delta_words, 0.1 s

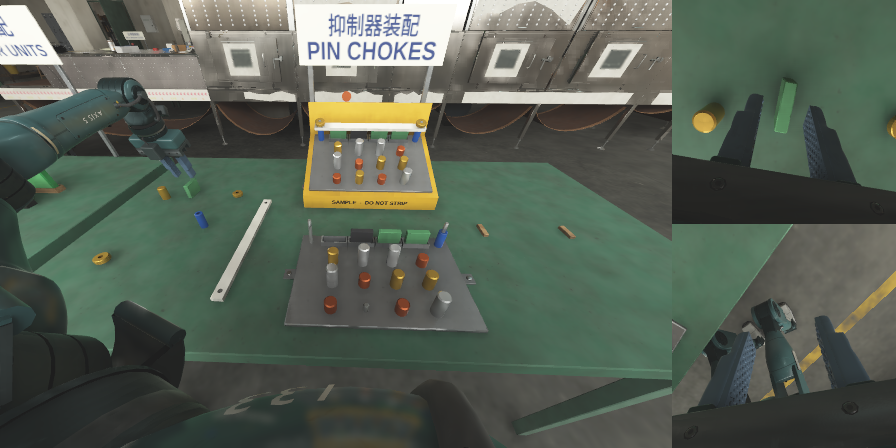R 425 165 74, 0 100 0, 77 0 -64, 50. L -431 295 579, 3 97 25, 100 0 -9, 34. Base. Head 23 40. Camera 1218, 0 64 77, 100 0 0

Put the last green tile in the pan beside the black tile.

R right 0 tipaway 0 L right 1 down 3 tipaway 0 B500500500
